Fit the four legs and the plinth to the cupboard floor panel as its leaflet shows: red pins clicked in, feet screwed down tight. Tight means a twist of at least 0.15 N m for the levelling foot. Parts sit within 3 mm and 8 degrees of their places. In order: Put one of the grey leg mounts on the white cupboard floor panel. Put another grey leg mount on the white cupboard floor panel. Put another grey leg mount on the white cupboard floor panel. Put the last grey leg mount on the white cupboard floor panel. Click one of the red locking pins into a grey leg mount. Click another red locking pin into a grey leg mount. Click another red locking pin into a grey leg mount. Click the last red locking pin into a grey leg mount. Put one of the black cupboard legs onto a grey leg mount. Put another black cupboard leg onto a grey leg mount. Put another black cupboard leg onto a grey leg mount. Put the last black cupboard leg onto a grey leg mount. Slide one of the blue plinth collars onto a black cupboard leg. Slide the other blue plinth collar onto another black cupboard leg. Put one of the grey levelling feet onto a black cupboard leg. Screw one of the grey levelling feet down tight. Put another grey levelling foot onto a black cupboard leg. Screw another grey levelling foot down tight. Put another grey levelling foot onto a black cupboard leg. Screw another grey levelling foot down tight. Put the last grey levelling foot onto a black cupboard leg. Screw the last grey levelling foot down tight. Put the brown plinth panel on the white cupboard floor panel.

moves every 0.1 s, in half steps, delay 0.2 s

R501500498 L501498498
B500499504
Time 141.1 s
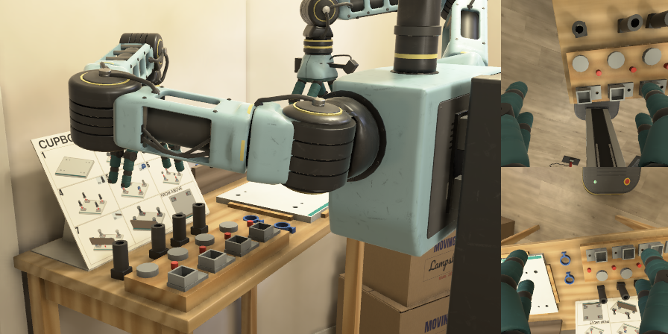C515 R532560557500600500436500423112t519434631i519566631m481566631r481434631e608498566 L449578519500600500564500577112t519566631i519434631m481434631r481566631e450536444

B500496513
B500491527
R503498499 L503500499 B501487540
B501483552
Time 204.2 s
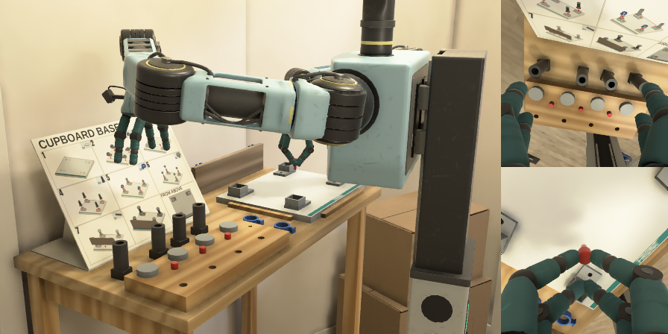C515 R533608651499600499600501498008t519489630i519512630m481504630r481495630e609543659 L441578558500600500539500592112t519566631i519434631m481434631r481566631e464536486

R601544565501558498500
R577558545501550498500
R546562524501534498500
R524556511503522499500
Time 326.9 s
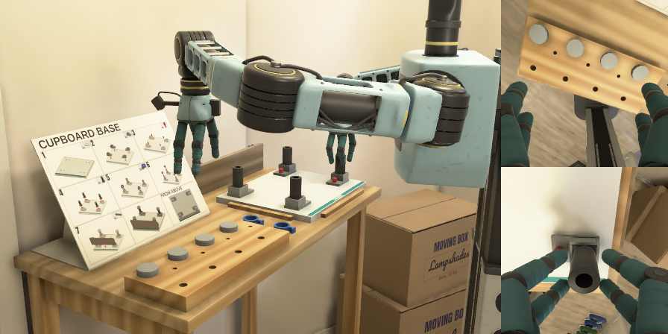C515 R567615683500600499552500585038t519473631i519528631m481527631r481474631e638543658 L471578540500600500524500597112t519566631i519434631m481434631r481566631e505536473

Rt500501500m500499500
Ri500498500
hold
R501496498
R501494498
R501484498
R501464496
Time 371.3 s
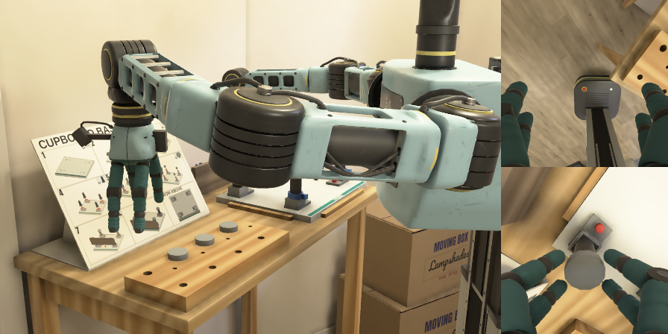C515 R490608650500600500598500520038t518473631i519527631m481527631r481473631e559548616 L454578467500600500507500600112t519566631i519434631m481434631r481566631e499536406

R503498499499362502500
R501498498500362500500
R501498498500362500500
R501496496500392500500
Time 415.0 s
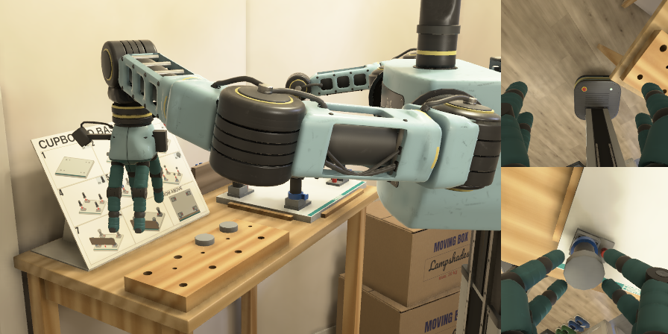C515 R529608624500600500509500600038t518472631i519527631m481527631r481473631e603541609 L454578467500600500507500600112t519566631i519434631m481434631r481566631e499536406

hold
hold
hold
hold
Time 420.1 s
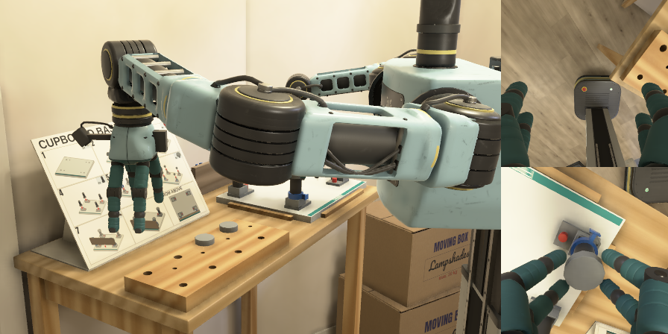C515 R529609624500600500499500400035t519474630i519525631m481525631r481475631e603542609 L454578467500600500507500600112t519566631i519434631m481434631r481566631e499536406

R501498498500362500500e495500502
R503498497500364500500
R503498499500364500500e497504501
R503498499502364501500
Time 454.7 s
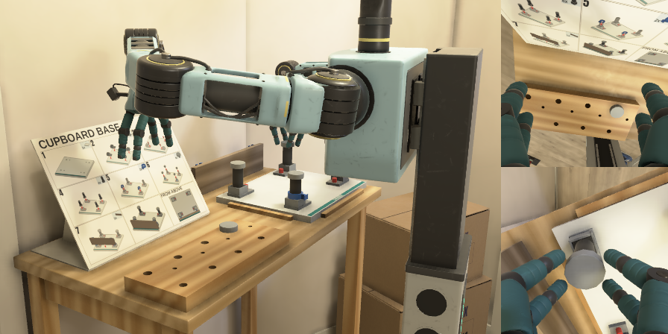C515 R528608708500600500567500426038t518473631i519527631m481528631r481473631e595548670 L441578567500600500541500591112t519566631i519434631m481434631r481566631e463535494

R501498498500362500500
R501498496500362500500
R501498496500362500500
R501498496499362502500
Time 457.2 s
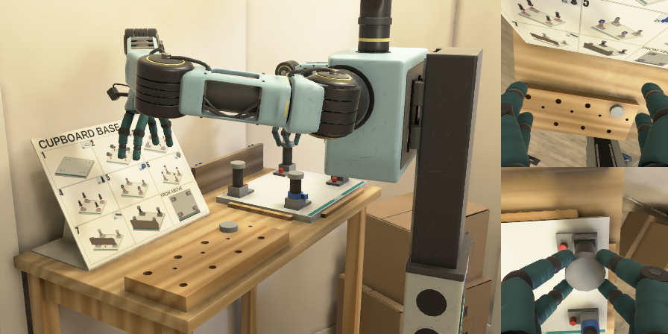C515 R528608708500600500567500575021t519482631i519519630m481522631r481480631e595548670 L441578567500600500541500591112t519566631i519434631m481434631r481566631e463535494

R501498496502628501500t500512496m500480493
R501498496500628500500
R501498496500626500500
R501498496500626500500
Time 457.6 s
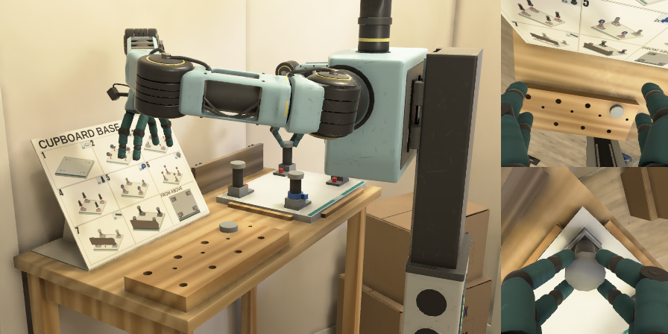C515 R529608708500600501600500506020t519483630i519519630m481521631r481481630e596548670 L441578567500600500541500591112t519566631i519434631m481434631r481566631e463535494

R501498496500626500500e499496502
R501498496500628500500
R501498498500628500500
R501498496500626500500
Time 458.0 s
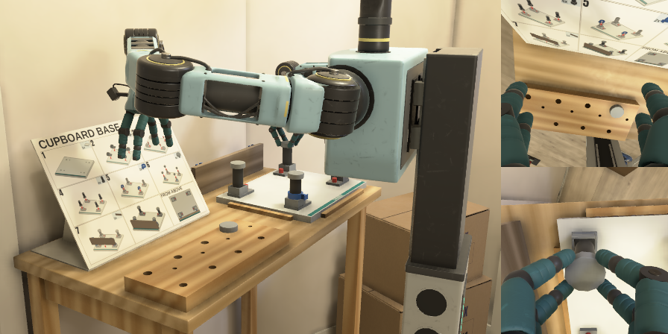C515 R529608708500600500576500435019t519483630i519519630m481521631r481481630e596548670 L441578567500600500541500591112t519566631i519434631m481434631r481566631e463535494

R501498496500626500500
R501498496502626501500
R501498498500628500500
R501498496500628500500
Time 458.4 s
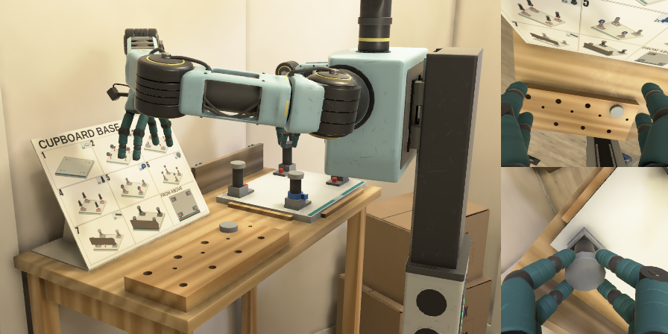C515 R529609708500600500508500400019t519483630i519519630m481521631r481481630e595548670 L441578567500600500541500591112t519566631i519434631m481434631r481566631e463535494

R501498496499628502500
R501498496501626503500
R501498498500626500500
R501498498500620500500
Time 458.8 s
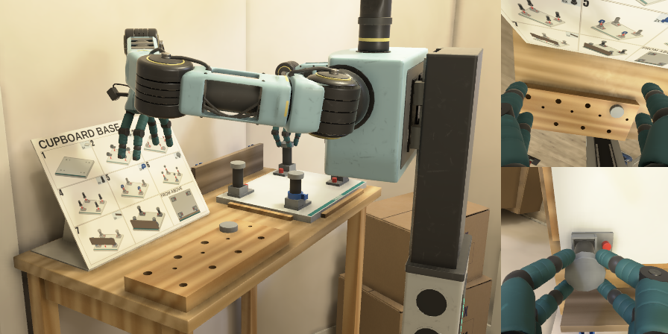C515 R529609708500600500435501424019t519483630i519519630m481521631r481481630e595548670 L441578567500600500541500591112t519566631i519434631m481434631r481566631e463535494

R499498497500584500500
hold
R501498496
R501498496499502502500t499507498i501488496m501486495r501512496
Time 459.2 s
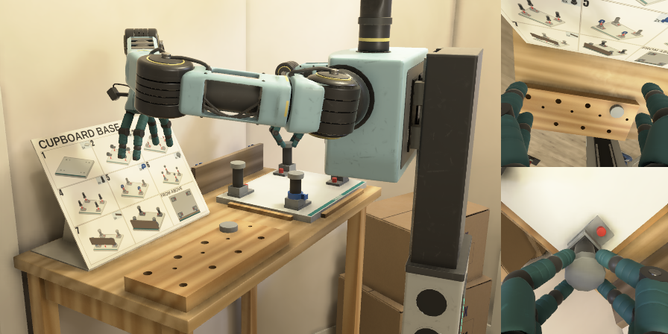C515 R529609708501600500401501484019t519483630i519519630m481521631r481481630e595548670 L441578567500600500541500591112t519566631i519434631m481434631r481566631e463535494

Ri501488496m501486495r501512496
Ri501488496m501486495r501512496
Rt499506498i501491497m501489496r501509497
R501498498500498500500t500502499i500497499m500496499r500503499
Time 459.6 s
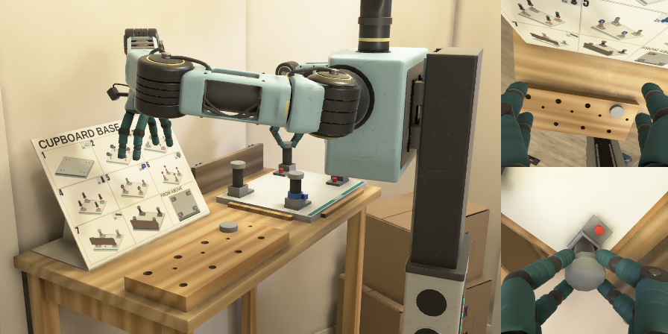C515 R529609708500600500401500489020t519483631i519519630m481521631r481480630e595548670 L441578567500600500541500591112t519566631i519434631m481434631r481566631e463535494

R501498498500496500500t500499500i500501500m500501500r500499500
R501498498502490501500t500497500i500503500m500503500r500497500
R501498496502480501500t500495500i500505500m500505500r500495500
R501498496500444500500t500491500i500508500m500507500r500493500
R501498496500404500500t500491500i500506500m500504500r500493500
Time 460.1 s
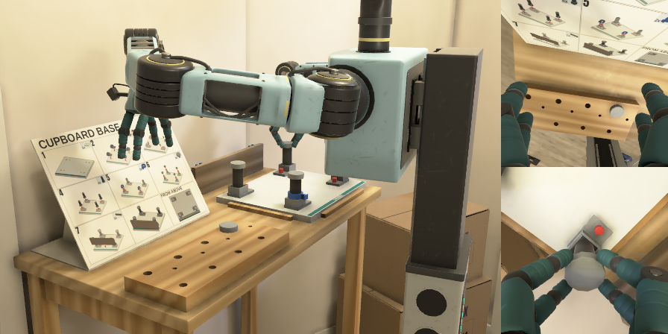C515 R528609708500600500401500487023t519481631i519521631m481523631r481478631e595548670 L441578567500600500541500591112t519566631i519434631m481434631r481566631e463535494

R501498496500374500500t500496500i500503500m500501500r500498500
R501498496500364500500
R501498496500362500500
R501498498500362500500
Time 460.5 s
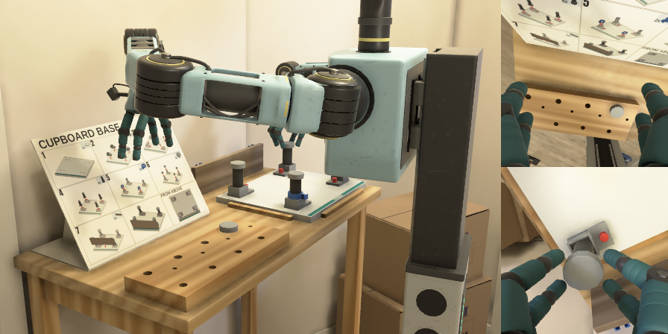C515 R528609708500600500419500442039t519472631i519527631m481528631r481472631e596548670 L441578567500600500541500591112t519566631i519434631m481434631r481566631e463535494

R501498498500362500500
R501498498500364500500
R501498496502364501500
R501498496502364501500
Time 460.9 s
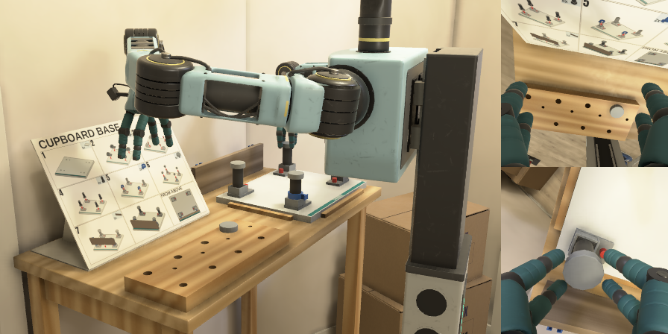C515 R528609708500600500490500401038t519473631i519527631m481527631r481473631e595548670 L441578567500600500541500591112t519566631i519434631m481434631r481566631e463535494

R503498497502362501500
R503498497500362500500
R501498498500362500500
R501498498500362500500
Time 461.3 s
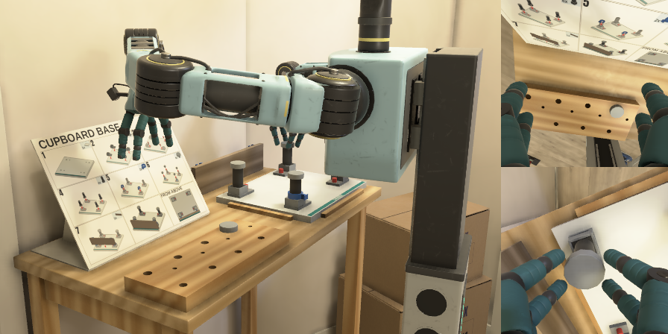C515 R528609708500600500567500426038t519473631i519527631m481527631r481473631e596548670 L441578567500600500541500591112t519566631i519434631m481434631r481566631e463535494

R501498498502362501500
R501498496502364501500
R501498496500364500500
R501498496500362500500
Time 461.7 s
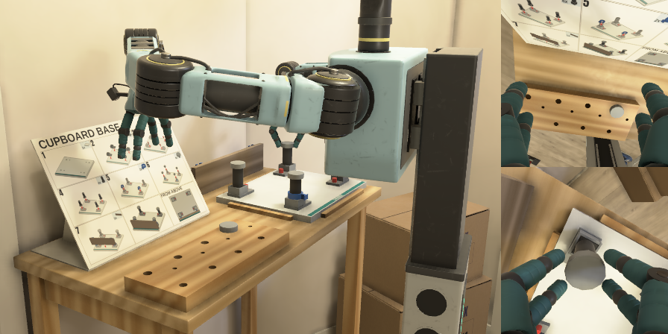C515 R528609708500600500600500501038t519473631i519527631m481527631r481473631e595548670 L441578567500600500541500591112t519566631i519434631m481434631r481566631e463535494

R501498498500362500500
R501498498500362500500
R501496498500364500500
R501498496500370500500
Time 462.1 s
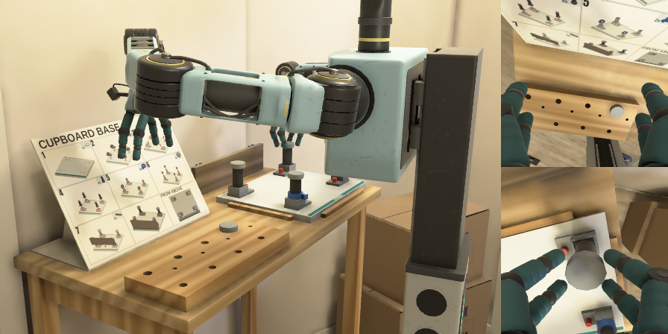C515 R529609708500600500566500576038t519473631i519527631m481527631r481473631e595548670 L441578567500600500541500591112t519566631i519434631m481434631r481566631e463535494

R501498496500410500500
R503498497500454500500
hold
hold
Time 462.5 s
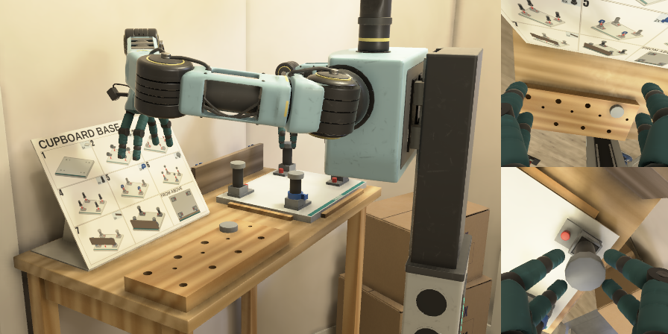C515 R528609708500600500495500600038t519473631i519527631m481527631r481473631e595549670 L441578567500600500541500591112t519566631i519434631m481434631r481566631e463535494

hold
Rt500505500i500496500m500495500r500504500
R501498498500502500500
R501498498500506500500m500495500r500504500
R501498498502516501500t500505500i500496500m500495500r500504500
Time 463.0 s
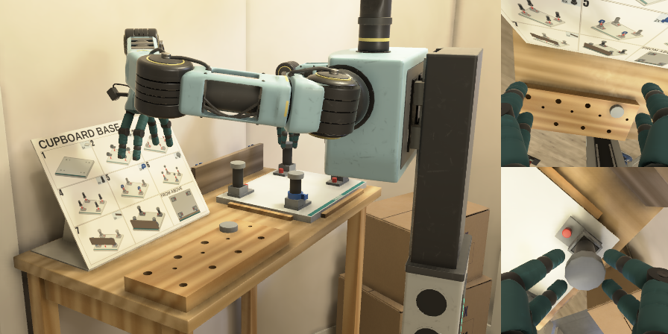C515 R529609708500600500489500599037t519474631i519527631m481527631r481473631e596548670 L441578567500600500541500591112t519566631i519434631m481434631r481566631e463535494

R501498496502552501500i500496500m500495500r500504500
R501498496502592501500t500505500m500498500r500504500
R501498496500620500500t500499500i500496501m500501500r500499501
R501498496500630500500t500505498i500493498m500491497r500507498
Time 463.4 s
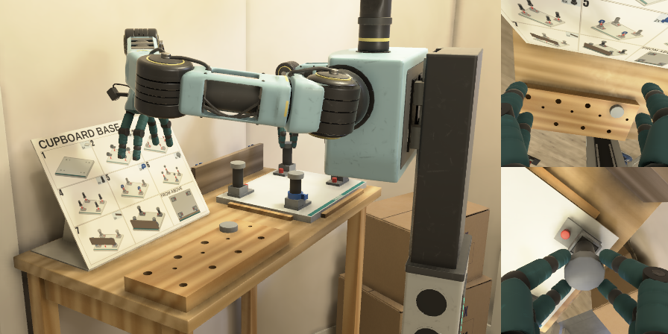C515 R529609708500600500501500600026t519479631i519522631m481522631r481478631e596548670 L441578567500600500541500591112t519566631i519434631m481434631r481566631e463535494

R501500496500634500500t500510496i500484494m500481493r500515494
R501500496500634500500t500515494i500479491m500474490r500523491
R501498496502634501500m500477491
R501498496502632501500
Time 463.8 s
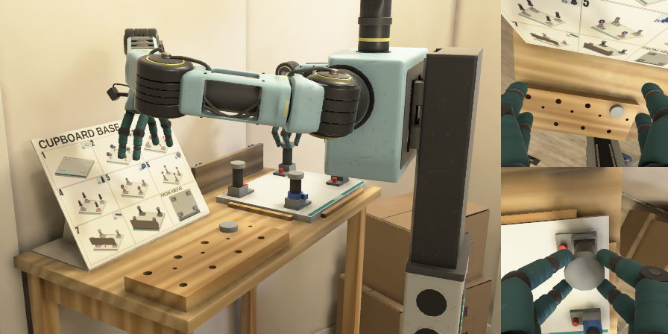C515 R529609708500600500569500572022t519481630i519519631m481520631r481479631e595549670 L441578567500600500541500591112t519566631i519434631m481434631r481566631e463535494

R501498498502632501500
R499498497500632500500
R499498497500634500500t499512496
R501498496500634500500
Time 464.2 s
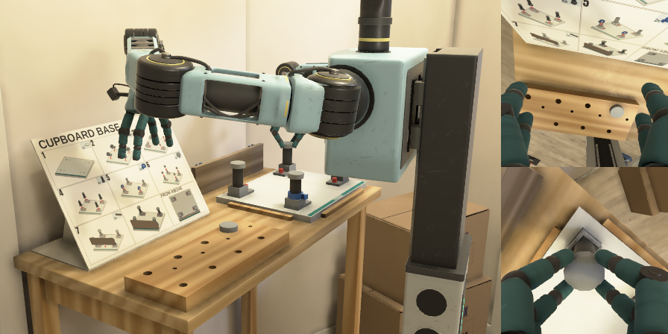C515 R529609708500600500600500499020t520482630i519518630m481519631r481480630e596549670 L441578567500600500541500591112t519566631i519434631m481434631r481566631e463535494

R501498496502634501500
R501498496502632501500
R501498498500632500500
R501498498500632500500
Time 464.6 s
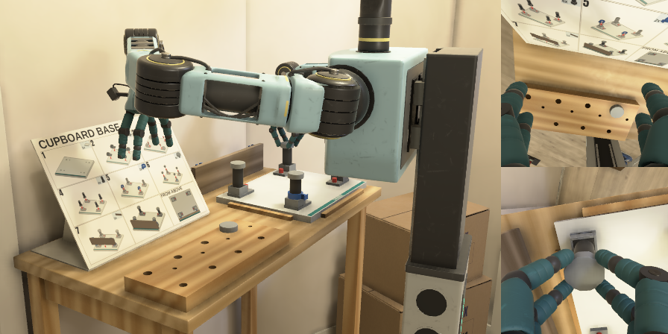C515 R529609708500600500567500426020t520482630i519518630m481519631r481480630e595549670 L441578567500600500541500591112t519566631i519434631m481434631r481566631e463535494

R501498498500634500500
R501498496500628500500
R501498496500602500500
R501498496500572500500
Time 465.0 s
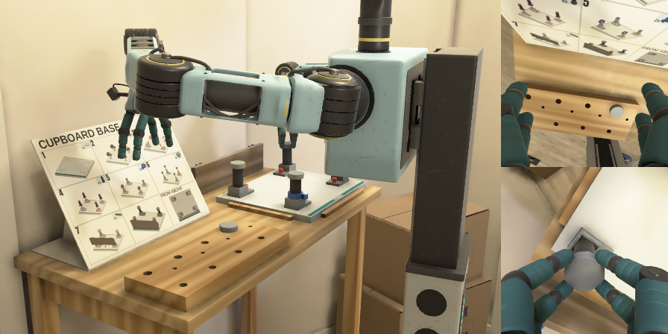C515 R528609708500600500493500400020t519482630i519518630m481519631r481480630e595549670 L441578567500600500541500591112t519566631i519434631m481434631r481566631e463535494

R501498496500550500500
R501498496500542500500
R501498496500542500500
R501498496500542500500
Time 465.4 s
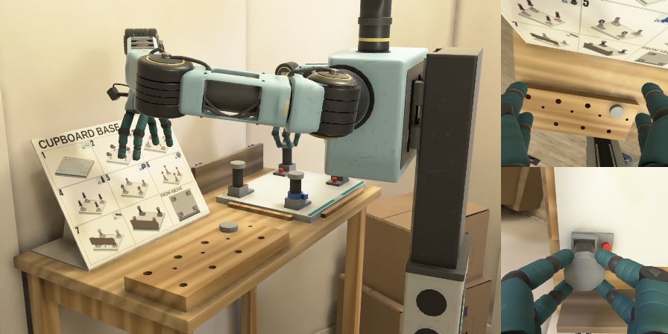C515 R528609708501600500444500417020t519482630i519518630m481519631r481480630e595549670 L441578567500600500541500591112t519566631i519434631m481434631r481566631e463535494

R501498496499542502500
R501498496501540503500
R501498496502540501500
R501498496500540500500
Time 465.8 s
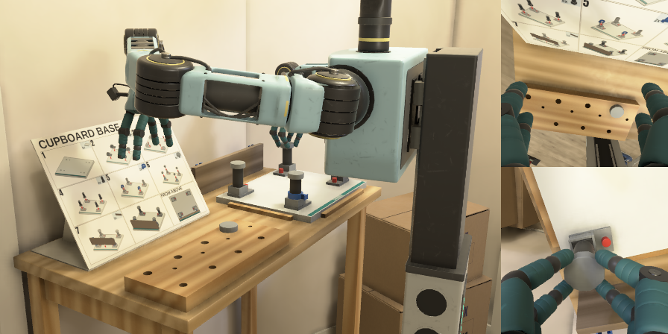C515 R528609708500600500424500435020t519482630i519518630m481519631r481480630e595549670 L441578567500600500541500591112t519566631i519434631m481434631r481566631e463535494

R501498496500542500500
R501498498500542500500
R501498498500542500500
R501498498500542500500
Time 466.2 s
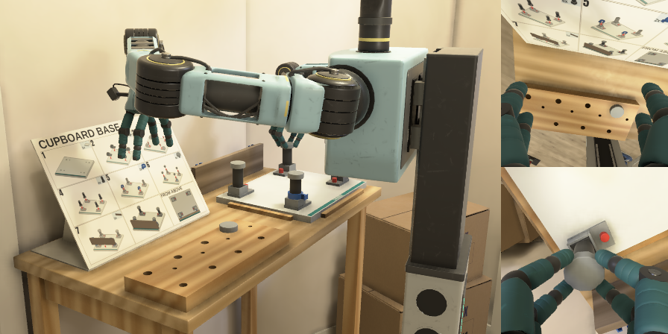C515 R529609708500600500410500455020t519482630i519518630m481519631r481480630e596549670 L441578567500600500541500591112t519566631i519434631m481434631r481566631e463535494

R501498496499542502500
R501498496499540502500
R501498496500532500500
R501498498500524500500
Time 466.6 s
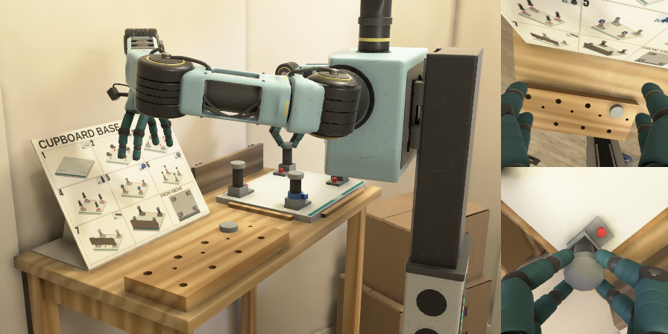C515 R529609708500600501402500479019t519482630i519518630m481519631r481480630e595549670 L441578567500600500541500591112t519566631i519434631m481434631r481566631e463535494

R501498498500518500500
R501498496500516500500
R501498496500516500500
R501498496500516500500
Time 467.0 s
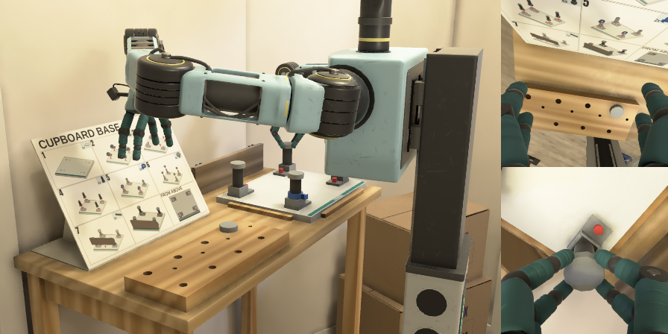C515 R529609708500600500400500495019t519482630i519518630m481519631r481480630e595549670 L441578567500600500541500591112t519566631i519434631m481434631r481566631e463535494

R501498498500496500500
hold
hold
hold
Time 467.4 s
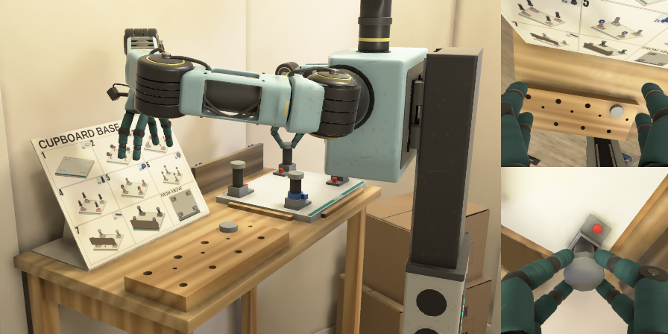C515 R529609708501600500400501501019t519482630i519517630m481519631r481480630e595550670 L441578567500600500541500591112t519566631i519434631m481434631r481566631e463535494

Rt499511497i501483493r501522491
Rt499506499i500490497m500487496r500513496
R501496496t500501500i500499500m500499500r500501500
Rt500498500i500502500m500502500r500498500
R501496496t500496500i500504500m500504500r500496500
R501494498t500493500i500508500m500507500r500493500
Rt499491500i500509500m500507500r500493500
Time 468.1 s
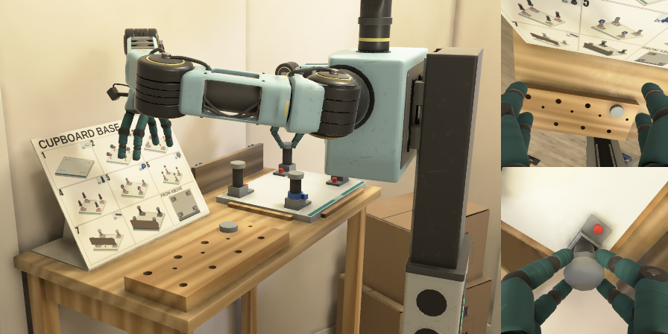C515 R529609708501600500400501497021t520481630i519519631m481521631r481478631e595550670 L441578567500600500541500591112t519566631i519434631m481434631r481566631e463535494

R501482496i500507500m500505500r500495500
R501460492500498500500t499497500i500503500m500502500r500499500
R496440477500488500500
R485434445500472500500
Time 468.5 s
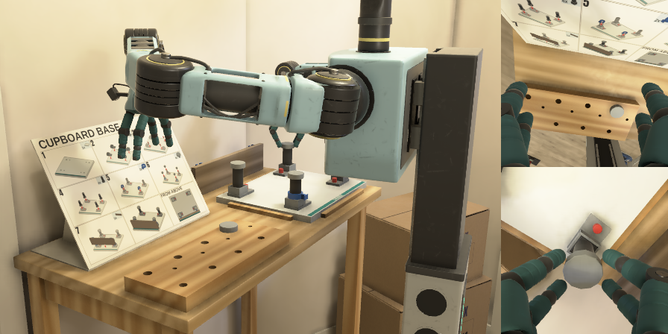C515 R528608708501600500400501498038t519472631i519527631m481528631r481472631e595549670 L441578567500600500541500591112t519566631i519434631m481434631r481566631e463535494

R471444409500458500500
R462464378500448500500
R454484358500442500500
R452500348498438499500
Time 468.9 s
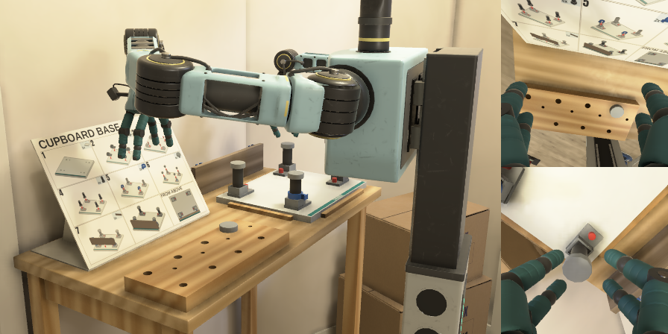C515 R526598700500600501401500484040t519472631i519528631m481528631r481472631e597547670 L441578567500600500541500591112t519566631i519434631m481434631r481566631e463535494

R451510346498438499500
R451514346498438499500
R451514346498438499500
R451512346497436501500
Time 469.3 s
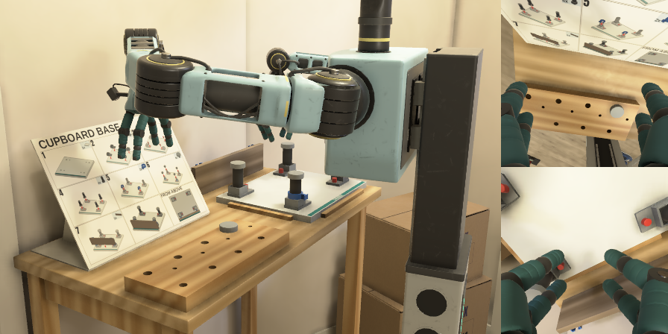C515 R517597675500600502413501450040t519472631i519528631m481528631r481472631e593550670 L441578567500600500541500591112t519566631i519434631m481434631r481566631e463535494

R451512346497438501500
R451512346497438501500e393554482
R451512346498438499500e383528480
R451510346498438499500e378506476
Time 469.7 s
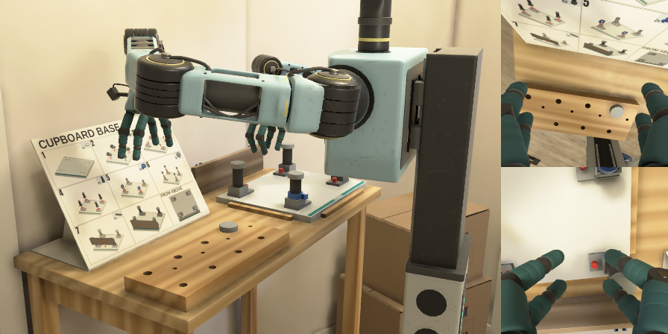C515 R508599649500600502438501421040t519472631i519528631m481528631r481472631e580561670 L441578567500600500541500591112t519566631i519434631m481434631r481566631e463535494

R452512346498438499500e374498466
R452512346497438501500e372488455
R454512349497438501500e376490443
R452512348497438501500e377488429
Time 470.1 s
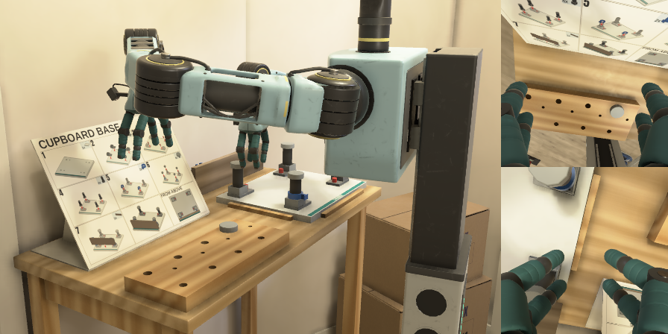C515 R499602622500600501472501404040t519472631i519528631m481528631r481472631e558564666 L441578567500600500541500591112t519566631i519434631m481434631r481566631e463535494

R454518353497440501500e387488420
R456528360497442501500e400492414
R463542380497448501500
R470554407497454501500
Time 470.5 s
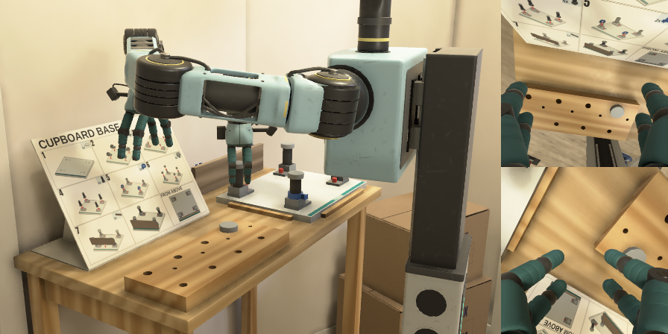C515 R491604595501600501510501400040t519472631i519528631m481528631r481472631e536562654 L441578567500600500541500591112t519566631i519434631m481434631r481566631e463535494

R482562437497464501500
R491562467497476503500
R499550487497486503500
R501528498
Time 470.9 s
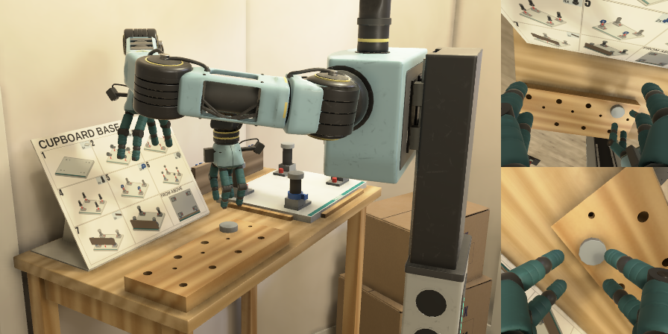C515 R485613577501600501538501408040t518472631i519528631m481528631r481472631e525564641 L441578566500600500541500591112t519566631i519434631m481434631r481566631e463535494

hold
hold
R502500501
hold
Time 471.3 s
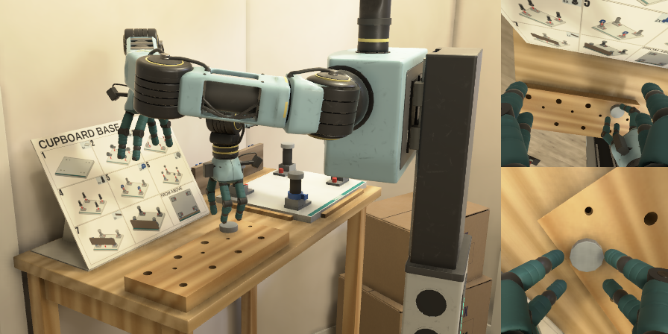C515 R484619575500600500544500410040t518472631i519528631m481528631r481472631e525566640 L441578567500600500541500591112t519566631i519434631m481434631r481566631e463535494

hold
hold
R503500503
hold
R503500503
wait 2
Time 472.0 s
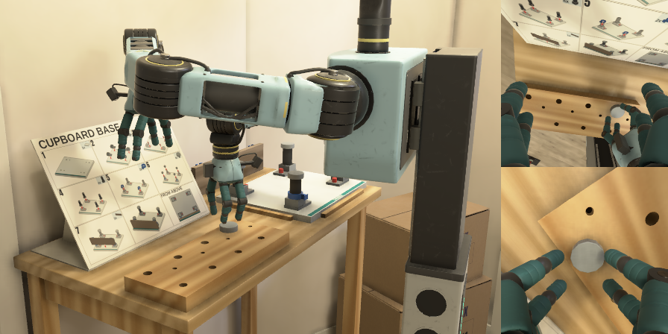C515 R484619576500600500544500410040t518472631i519528631m481528631r481472631e525567640 L441578566500600500541500591112t519566631i519434631m481434631r481566631e463535494

hold
R503502499
R505504498
R508506497
R508506497500498500500
R507510498
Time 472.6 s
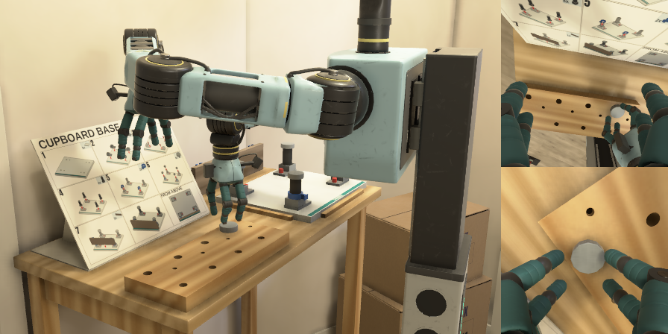C515 R484620576500600500544500410040t518472631i519528631m481528631r481472631e525567640 L441578566500600500541500591112t519566631i519434631m481434631r481566631e463535494

R507512498
R507520498
R504524500
R503524499
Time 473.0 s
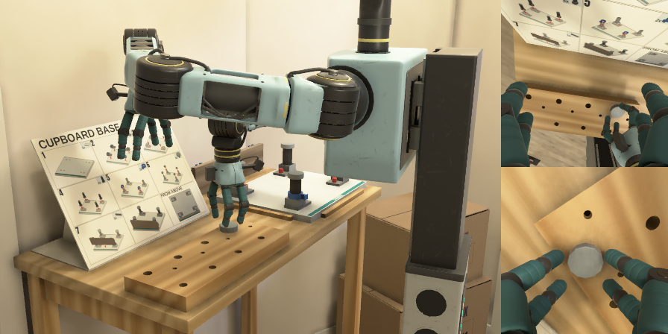C515 R485622575500600500545500410040t518472631i519528631m481528631r481472631e526568640 L441578566500600500541500591112t519566631i519434631m481434631r481566631e463535494

R502518501
R502510501500500500500
hold
hold
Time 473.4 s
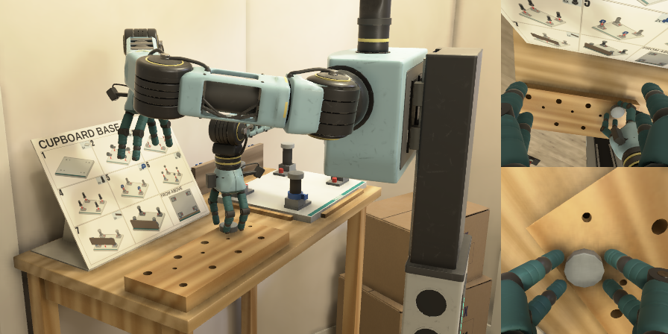C515 R485626575500600500545500411040t518472631i519528631m481528631r481472631e526569640 L441578567500600500541500591112t519566631i519434631m481434631r481566631e463535494

hold
Rt500504500i500496500m500495499r500505500
Rm500495499
Rt500504500i500496500m500495500
Rt500504500i500496500m500496500r500505500
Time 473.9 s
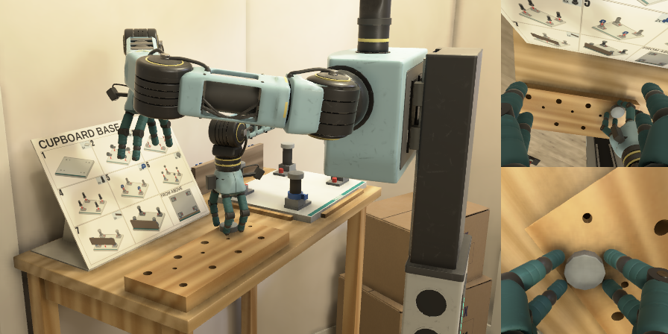C515 R485626575500600500545500411036t519474631i519526631m481527631r481474631e526569640 L441578566500600500541500591112t519566631i519434631m481434631r481566631e463535494

Ri500496500m500496500r500505500
Rt500504500i500496500m500496500
Rt500504500i500496500m500496500r500505500
Rt500501500m500497499r500504499
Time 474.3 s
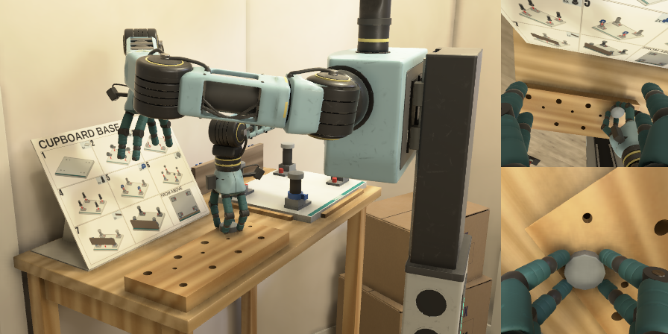C515 R485626575500600500545500411027t519479631i519522631m481522631r481479631e526569640 L441578566500600500541500591112t519566631i519434631m481434631r481566631e463535494

Rt500506498i500490497m500489496r500511496
Rt500510496i500482493m500482493r500518493
R503486499t500511496i500481493m500481493r500519493
R503460499r500518493
R504430506500488500500
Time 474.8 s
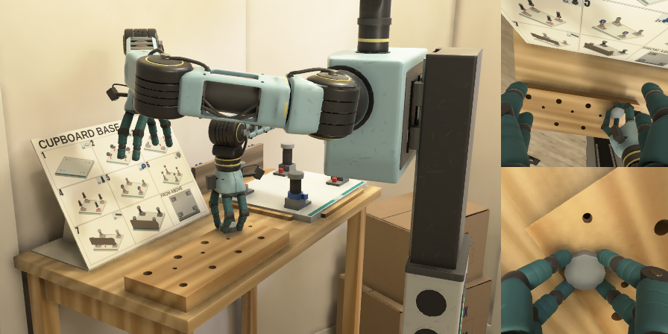C515 R485626575500600500545500410023t519480630i519520630m481520630r481481631e526569640 L441578566500600500541500591112t519566631i519434631m481434631r481566631e463535494

R507408520500464500500
R517404550501440498500
R531414587501422498500
R544434618501412498500
